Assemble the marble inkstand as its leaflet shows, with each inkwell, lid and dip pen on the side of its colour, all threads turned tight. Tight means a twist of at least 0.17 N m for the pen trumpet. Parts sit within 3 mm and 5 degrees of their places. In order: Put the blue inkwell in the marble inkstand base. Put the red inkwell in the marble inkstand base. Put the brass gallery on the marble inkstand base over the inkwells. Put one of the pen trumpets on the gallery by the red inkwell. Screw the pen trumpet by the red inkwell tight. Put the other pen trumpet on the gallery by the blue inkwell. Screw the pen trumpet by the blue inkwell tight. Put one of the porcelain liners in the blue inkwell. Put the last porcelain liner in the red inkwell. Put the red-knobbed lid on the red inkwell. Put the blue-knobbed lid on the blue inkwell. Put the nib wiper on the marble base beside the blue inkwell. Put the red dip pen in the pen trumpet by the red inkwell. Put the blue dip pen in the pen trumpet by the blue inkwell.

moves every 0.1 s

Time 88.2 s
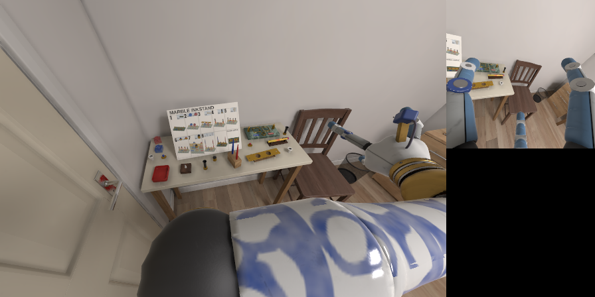C544 R594561323526521594595512471142t500418647i571541647m429541647e497540252

hold
R500497500
R500491500e500491500
R500483500e500482500
R500476500e500477500
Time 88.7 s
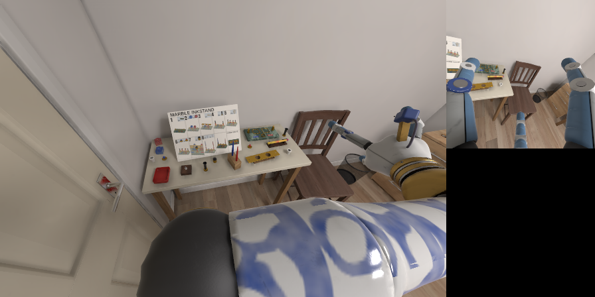C544 R594560323526521594595512471142t500418647i571541647m429541647e497541252

R500473500e500478500
R500475500e500479500
R500479500e500479500
R500481500e500479500
R500484500e501478500
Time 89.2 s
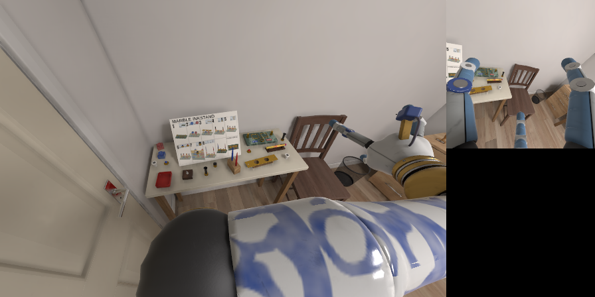C544 R594560323526521594595512471142t500418647i571541647m429541647e497541252

Re501485500
hold
hold
hold
hold
hold
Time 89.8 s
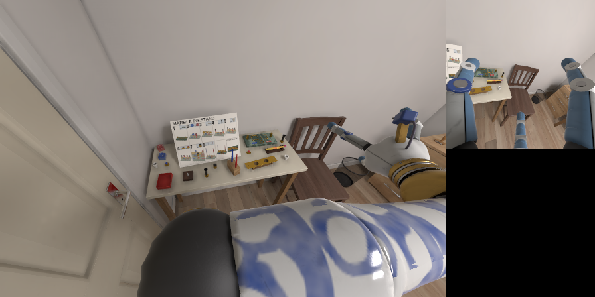C544 R594561323526521594595512471142t500418647i571541647m429541647e497540252

R500499501 B504500500
B512500500
B521500500
B529501500
B535501500
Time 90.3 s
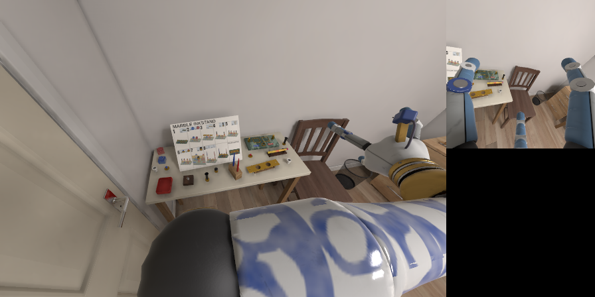C544 R594561323526521594595512471142t500418647i571541647m429541647e498540251

B541501500
B546500500
B548501500
B547501500
B546501500
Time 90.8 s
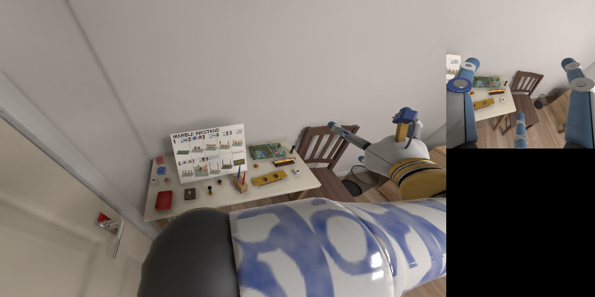C544 R594561323526521594595512471142t500418647i571541647m429541647e498540250

B543500500
B538501500
B532501500
B523500500
B514500500
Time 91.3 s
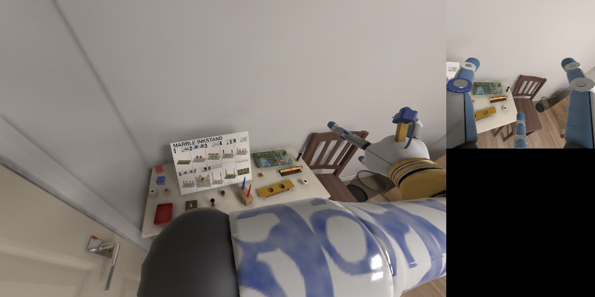C544 R594561323526521594595512471142t500418647i571541647m429541647e498540251

hold
hold
hold
R501500500
hold
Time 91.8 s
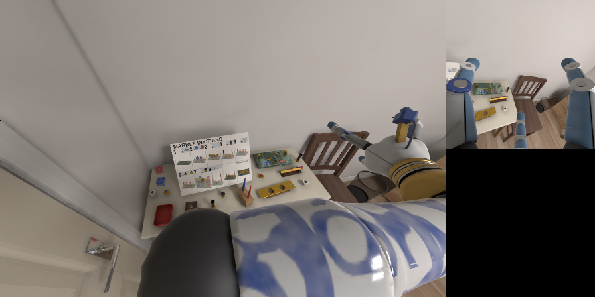C544 R594561323526521594595512471142t500418647i571541647m429541647e497540252

hold
hold
R500502502498499499500
R500505506495496497500
R500509511491493494500e512495496
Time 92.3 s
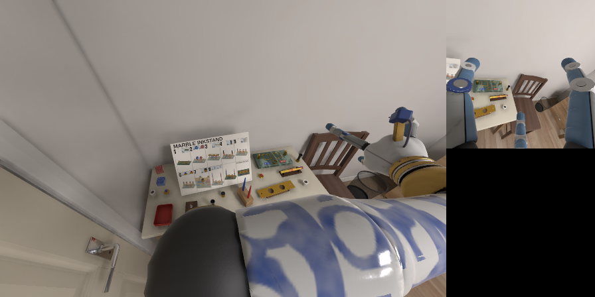C544 R594563325523525594596508474142t500418647i571541647m429541647e499539252

R498514515486490491500e517494494
R495519520482485487500e522493495
R490524527480480483500e525493497
R483529533479474478500e527493498
R475532536478469473500e527493500
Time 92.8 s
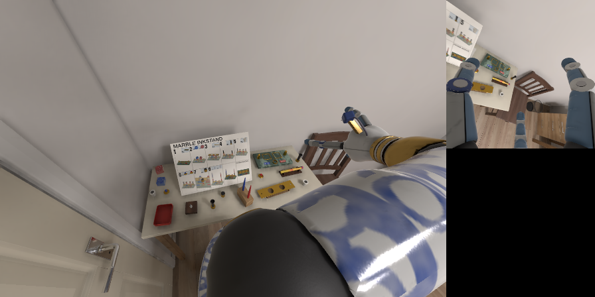C544 R587576338503553585595473514142t500418647i571541647m429541647e510536250

R470533537478463468500e528493503
R466533539480457464500e530493507
R462532541482452461500e530494512
R458529543484447458500e528495518
R453524544487443457500e523496523
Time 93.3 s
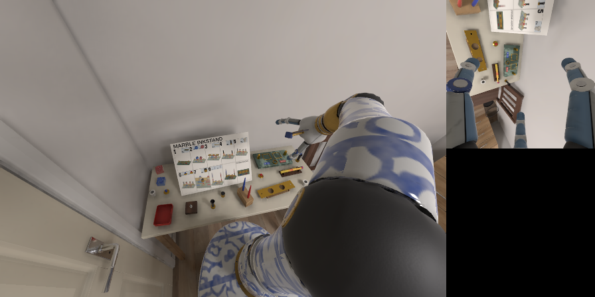C544 R566594359490582556514445583142t500418647i571541647m429541647e526532255

R447520546491439456500e519497527
R438516548495436455500e513498530
R429511549499434456500e506500532
R419506546502434457500
R408503542505434459500
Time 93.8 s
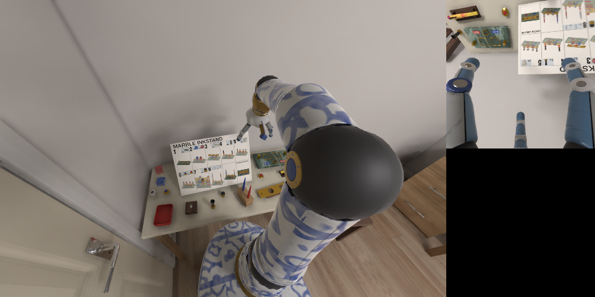C544 R529601383503589546403491523142t500418647i571541647m429541647e531532272

R398500535508434461500
R391497525510437463500e481505525
R388496513512440466500e476505520
R386495501514444470500e475506515
R389495491515448473500e475506511
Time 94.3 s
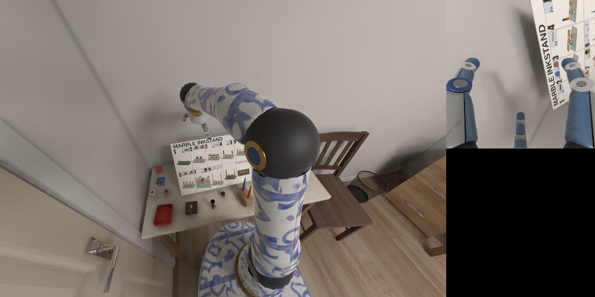C544 R471599392494577563450553431142t500418647i571541647m429541647e521535286

R397495482515453477500e476506507
R408495476515459480500
R422496473514465484500
R436497473511472488500
R453497477509479492500
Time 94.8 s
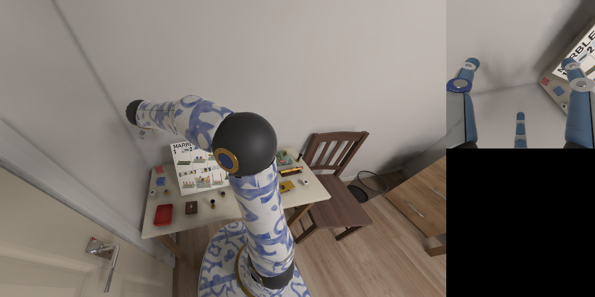C544 R427597379473567570518575436142t500418647i571541647m429541647e510538289

R468498483506486495500
R484499491503493498500
R495500497501497500500
hold
R502499501500500500500
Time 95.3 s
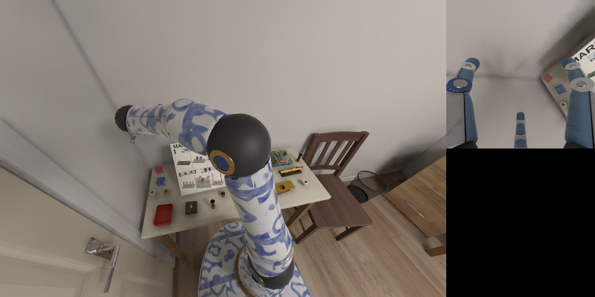C544 R420597375468564569527577442142t500418647i571541647m429541647e507539289

hold
R500501500t500504500i497498500m503498500
R498505499499501500500t500509500i492495500m508495500
R495514497498502500500t500512500i490494500m510494500
R490530495496504499500t500510500i491495500m509495500
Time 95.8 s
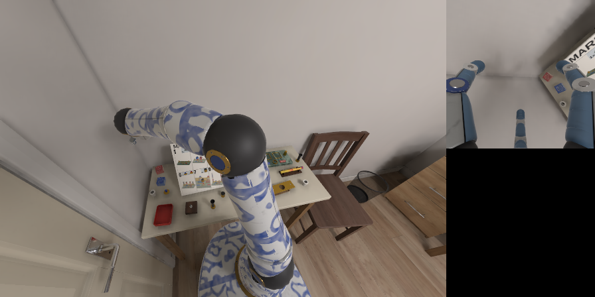C544 R419599375469565569526576440131t500426647i563536647m437536647e506539290

R487544493494505499500t500508500i491495500m509495500
R486554493493506499500t500506500i491495500m509495500e472515510
R487560493492507498500t500505500i491495500m509495500
R487564493492508498500t500506500i491495500m509495500
R489567495492508498500t500507500i491495500m509495500
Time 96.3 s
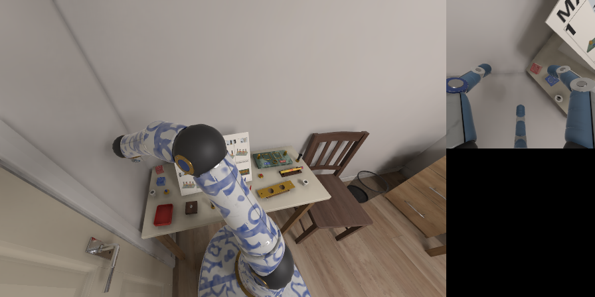C544 R413632371481576562519565427101t500438647i549528647m451528647e492549296

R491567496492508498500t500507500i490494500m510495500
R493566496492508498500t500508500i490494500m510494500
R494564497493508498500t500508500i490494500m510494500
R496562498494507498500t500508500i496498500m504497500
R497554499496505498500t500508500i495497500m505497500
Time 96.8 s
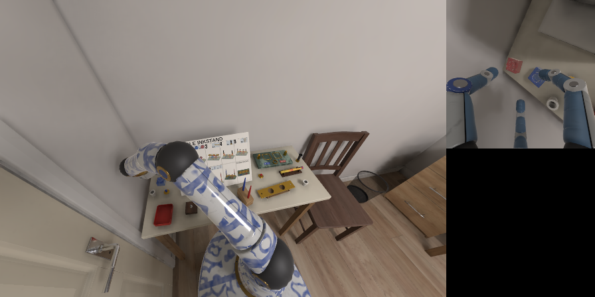C544 R410667369493584554511554417075t500450647i537522647m463521647e476566304

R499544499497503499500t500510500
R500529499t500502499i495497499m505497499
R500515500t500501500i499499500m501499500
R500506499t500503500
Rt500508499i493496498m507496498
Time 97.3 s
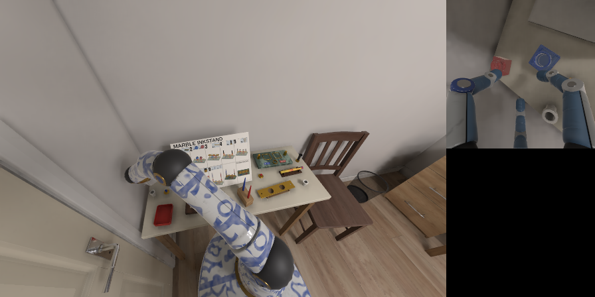C544 R409678369494585552510553416066t500457647i534519647m466519647e471575307

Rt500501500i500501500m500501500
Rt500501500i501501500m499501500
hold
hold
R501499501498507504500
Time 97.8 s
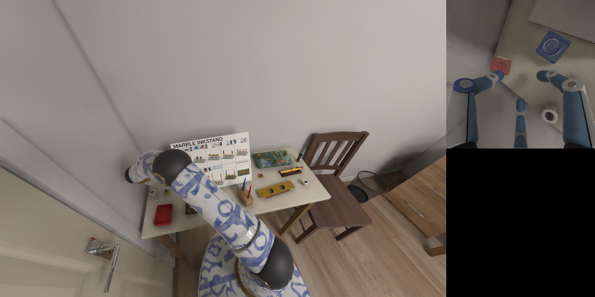C544 R409678369494585552509553415064t500460647i534520647m466520647e471575307

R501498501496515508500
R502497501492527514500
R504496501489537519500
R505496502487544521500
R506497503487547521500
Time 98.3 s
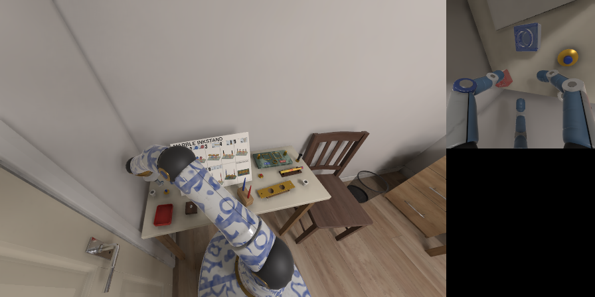C544 R411676369496592540443530424064t500460647i534520647m466520647e473575310

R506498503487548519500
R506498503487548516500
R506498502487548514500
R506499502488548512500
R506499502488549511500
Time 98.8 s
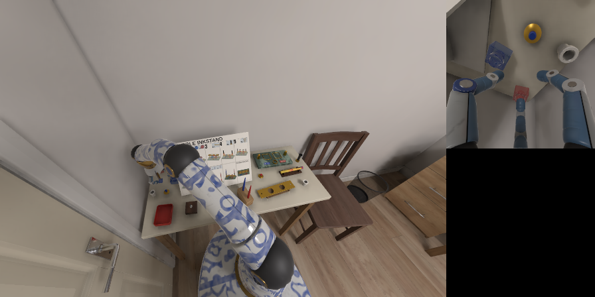C544 R414676370498598520400499498064t500460647i534520647m466520647e474577314

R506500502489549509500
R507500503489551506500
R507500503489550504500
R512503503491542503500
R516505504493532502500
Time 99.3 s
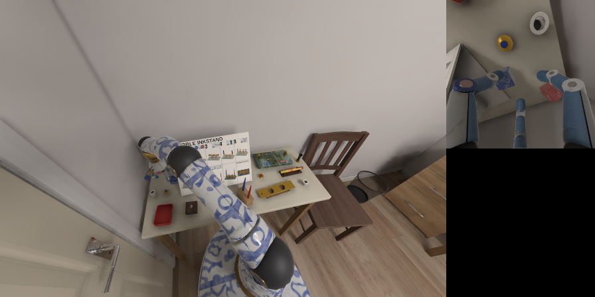C544 R419676371499600503433498574064t500460647i534520647m466520647e475583318

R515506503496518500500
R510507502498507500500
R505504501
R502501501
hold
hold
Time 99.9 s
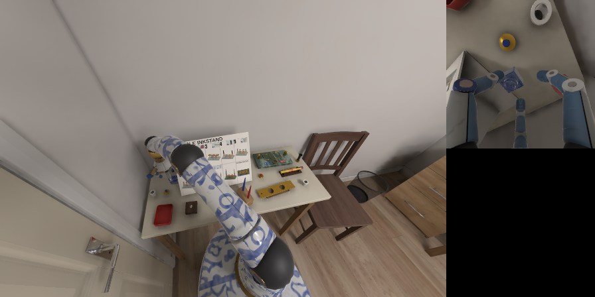C544 R422679371499600500442500581064t500460647i534520647m466520647e476583320

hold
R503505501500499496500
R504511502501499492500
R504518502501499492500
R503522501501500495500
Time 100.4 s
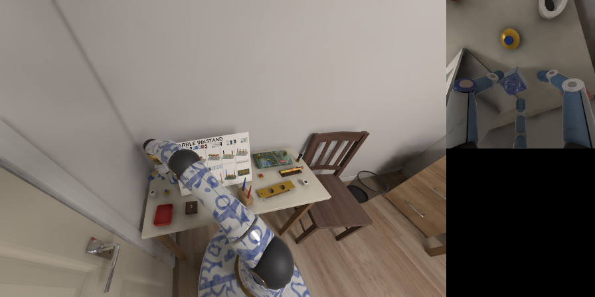C544 R424684372509600500441505581064t500460647i534520647m466520647e473588320

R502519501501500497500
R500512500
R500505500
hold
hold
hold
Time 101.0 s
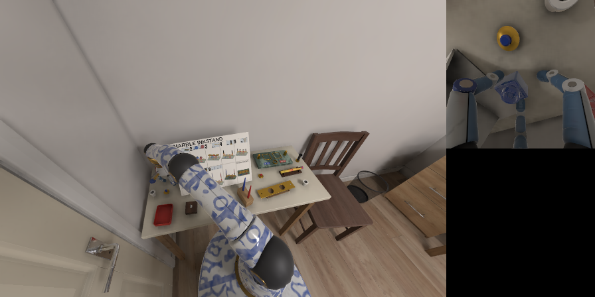C544 R424689372510599501441505581064t500460647i534520647m466520647e472593320

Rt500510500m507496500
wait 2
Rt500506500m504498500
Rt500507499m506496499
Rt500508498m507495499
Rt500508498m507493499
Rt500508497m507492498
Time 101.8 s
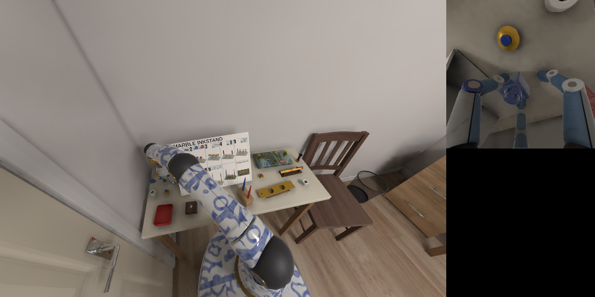C544 R424689372510599501441505581053t500470647i534520647m472518647e472593320

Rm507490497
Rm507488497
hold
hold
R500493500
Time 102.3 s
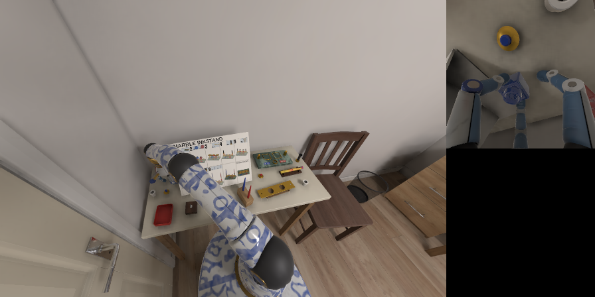C544 R424689372510599501441505581053t500470647i534520647m472517648e472593320

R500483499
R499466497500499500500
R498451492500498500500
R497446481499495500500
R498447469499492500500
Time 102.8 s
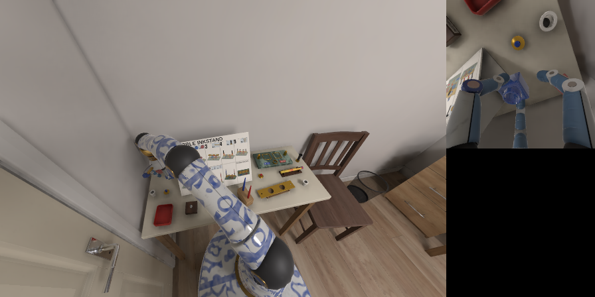C544 R423668367510600502437505577053t500470647i534520647m471517648e474580316

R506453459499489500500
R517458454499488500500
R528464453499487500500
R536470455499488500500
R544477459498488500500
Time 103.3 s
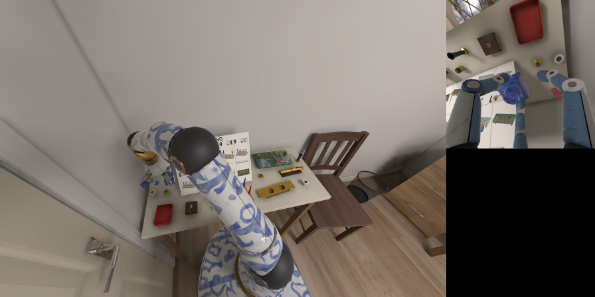C544 R436649343507600504421503562053t500470647i534520647m471517648e488552299

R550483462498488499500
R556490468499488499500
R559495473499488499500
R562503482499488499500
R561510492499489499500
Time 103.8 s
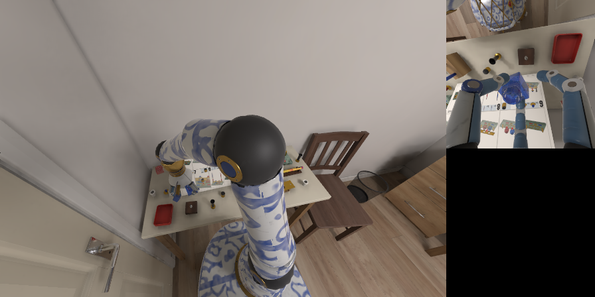C544 R466646330506600505410503543053t500470647i534520647m471517648e511537285

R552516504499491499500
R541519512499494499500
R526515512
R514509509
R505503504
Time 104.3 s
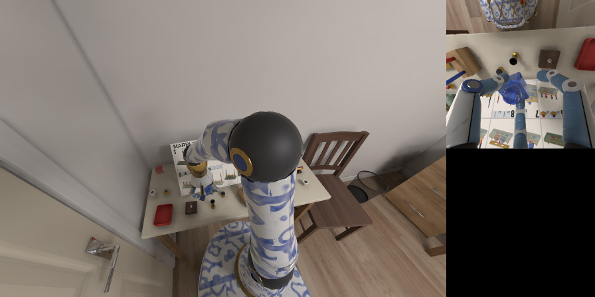C544 R482653334506600504407504536053t500470647i534520647m471517648e516536285

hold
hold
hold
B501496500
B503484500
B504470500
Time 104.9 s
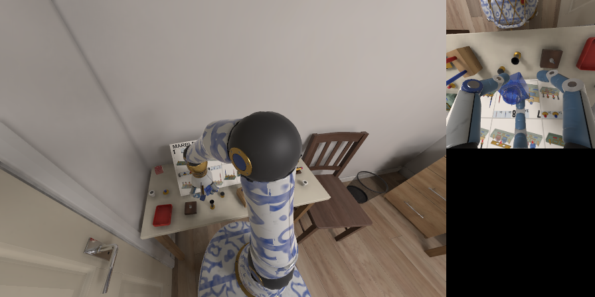C544 R482653335506600504407504536053t500470647i534520647m471517648e518536286

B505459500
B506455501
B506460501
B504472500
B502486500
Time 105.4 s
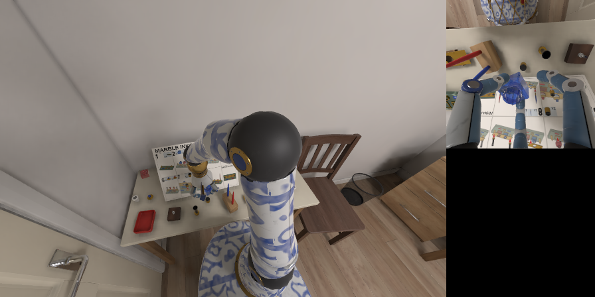C544 R481654334506600504407504536053t500470647i534520647m471517648e515536285

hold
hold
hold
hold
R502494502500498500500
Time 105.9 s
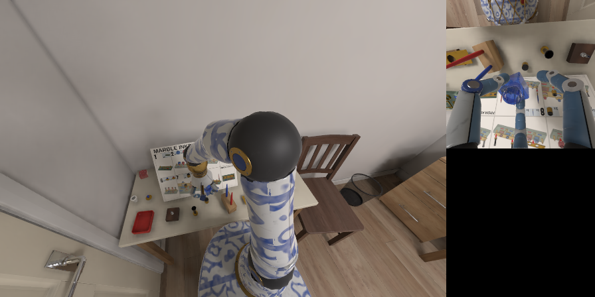C544 R482654334506600504407504536053t500470647i534520647m471517648e516536285

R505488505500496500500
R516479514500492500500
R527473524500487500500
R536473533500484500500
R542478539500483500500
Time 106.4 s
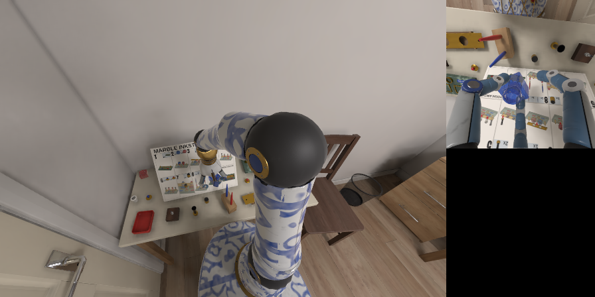C544 R492643344504600505402503519053t500470647i534520647m471517648e522534282

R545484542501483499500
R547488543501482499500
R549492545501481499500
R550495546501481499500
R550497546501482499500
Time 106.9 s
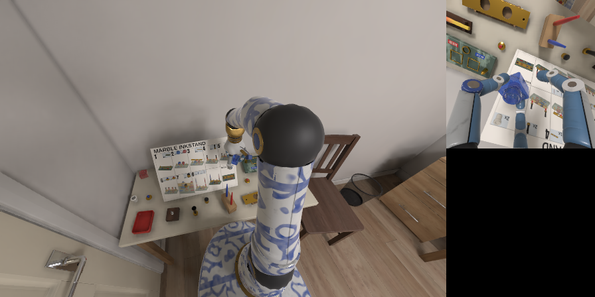C544 R517637367502600507401502485053t500470647i534520647m471517648e526536292

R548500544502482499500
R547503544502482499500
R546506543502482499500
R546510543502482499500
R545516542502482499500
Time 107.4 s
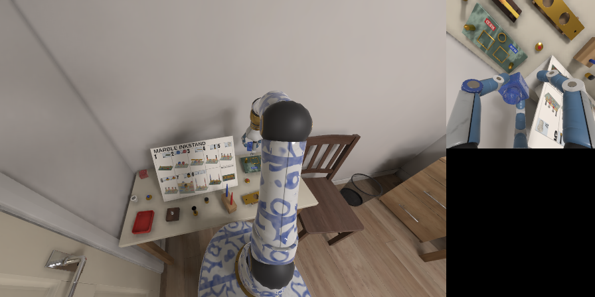C544 R542639391499600508411503454053t500470647i534520647m471517648e534545311

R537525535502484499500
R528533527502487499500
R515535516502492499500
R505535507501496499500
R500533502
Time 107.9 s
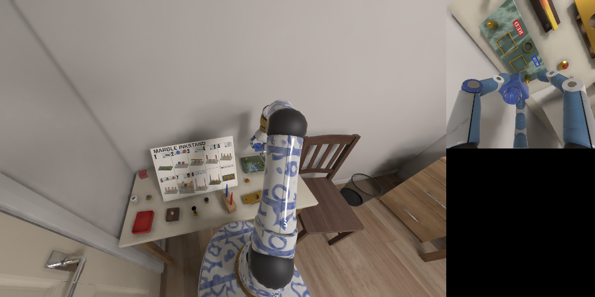C544 R554655403498600509422504437053t500470647i534520647m471517648e542557325

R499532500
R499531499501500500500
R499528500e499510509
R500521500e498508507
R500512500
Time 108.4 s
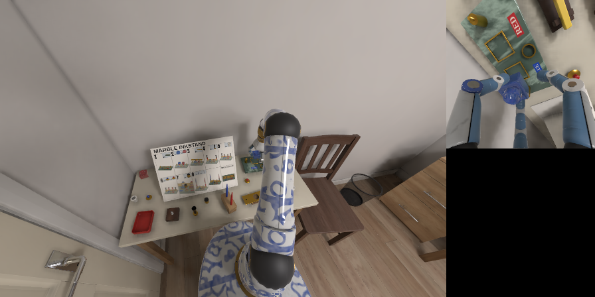C544 R554671403498599510423505437053t500470647i534520647m471517648e542563330

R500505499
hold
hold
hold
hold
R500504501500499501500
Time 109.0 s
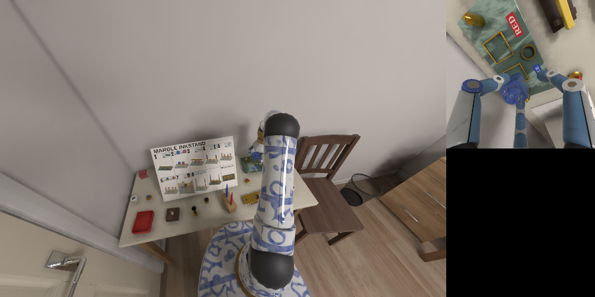C544 R554672403498599510423505437053t500470647i534520647m471517648e542564330

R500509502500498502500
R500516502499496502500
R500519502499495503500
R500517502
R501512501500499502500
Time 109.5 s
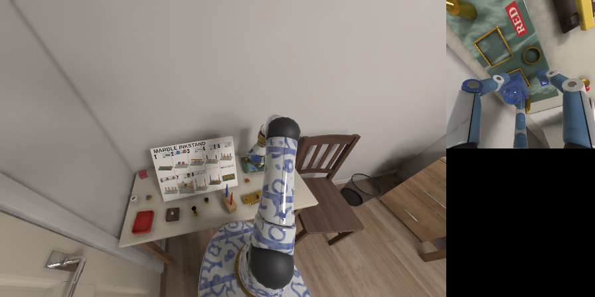C544 R554681404494599509426501433053t500470647i534520647m471517648e546569334

R500507500500499501500
R500504500
hold
hold
hold
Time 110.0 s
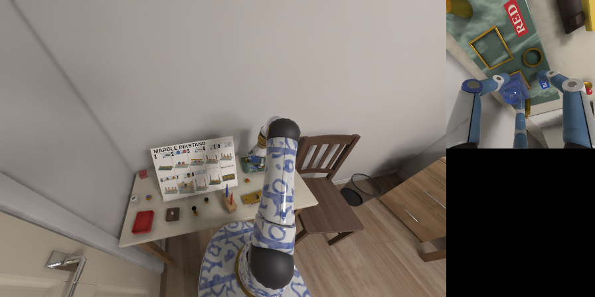C544 R554682404493599508427501432053t500470647i534520647m471516648e547571335

Rt500499500m503499499
Rt500499500m501500500
R500498500m499500500
R500495500i501501500m498500500
R499485497t500499500i502501500m498500500
